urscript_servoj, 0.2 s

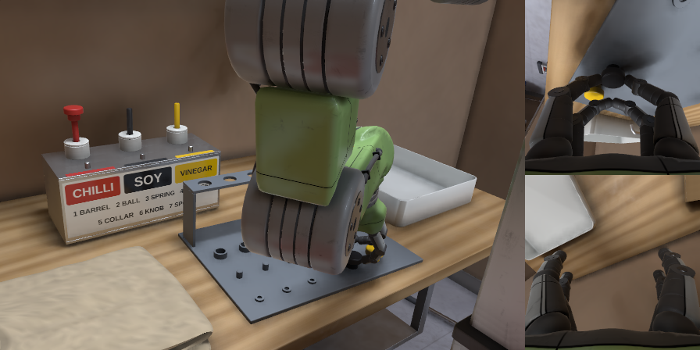R joints 3 72 11 6 145 108 75, 717 -233 257, 0 0 -100, 39 92 0, 126, tips 18 -74 147, 18 74 147, -18 74 147, -18 -74 147. L joints -57 -50 49 91 21 -75 -69, 254 -71 42, 23 -37 -90, 84 54 0, 28, tips 18 23 146, 18 -22 146, -18 -6 140, -18 6 140. Torso joints 820. Base. Camera -247 537 501, 74 -55 -39, -57 -82 6
servoj([0.0565, 1.2563, 0.1996, 0.1023, 2.5380, 1.8924, 1.3042]) # right
rq_move(0) # right
set_thumb([0.018, -0.074, 0.147]) # right
set_index([0.018, 0.074, 0.147]) # right
set_middle([-0.018, 0.074, 0.147]) # right
set_ring([-0.018, -0.074, 0.147]) # right
servoj([-1.0012, -0.8663, 0.8472, 1.5801, 0.3650, -1.3092, -1.2068]) # left
rq_move(198) # left
set_thumb([0.018, 0.023, 0.146]) # left
set_index([0.018, -0.022, 0.146]) # left
set_middle([-0.018, -0.006, 0.140]) # left
set_ring([-0.018, 0.006, 0.140]) # left
set_torso([0.820])
set_base([0.000, 0.000, 0.0000])

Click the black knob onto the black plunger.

servoj([-1.0000, -0.8716, 0.8502, 1.5862, 0.3669, -1.3135, -1.2067]) # left
rq_move(229) # left
set_thumb([0.018, 0.000, 0.137]) # left
set_index([0.018, 0.009, 0.132]) # left
set_middle([-0.018, 0.007, 0.134]) # left
set_ring([-0.018, -0.007, 0.134]) # left
set_base([0.000, 0.000, 0.0003])
